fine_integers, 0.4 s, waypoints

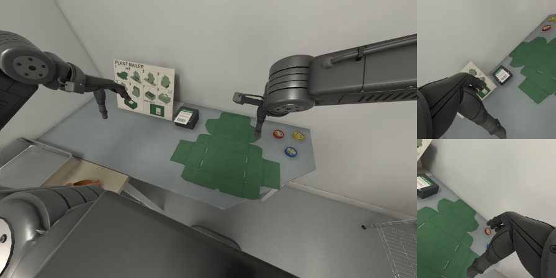R 454 -9 341, 0 0 -100, 100 0 0, 81, tips 13 -10 103, 18 89 104, 3 90 105, -11 90 102, -24 88 86. L 353 430 354, 0 0 -100, -100 0 0, 81, tips 13 10 103, 18 -89 104, 3 -90 105, -11 -90 102, -24 -88 86. Base. Head 21 52. Camera 125 29 641, 57 22 -79, 36 -93 0
45402,-911,34148,-22230,-22178,80,8060,1252,-1036,10329,1774,8898,10427,330,8962,10528,-1055,8990,10218,-2367,8784,8576,35307,42970,35396,22166,-22175,-14,8060,1263,1036,10330,1774,-8904,10425,332,-8954,10525,-1055,-9012,10210,-2367,-8787,8574,0,0,0,3640,9083

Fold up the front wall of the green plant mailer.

45028,-1053,34348,-22251,-22174,15,8060,1252,-1034,10329,1776,8898,10428,330,8961,10529,-1056,8989,10218,-2367,8783,8577,34934,42827,35596,22186,-22215,-7,8060,1263,1036,10329,1774,-8904,10425,332,-8954,10525,-1055,-9012,10210,-2367,-8787,8574,1918,4268,821,3642,9083
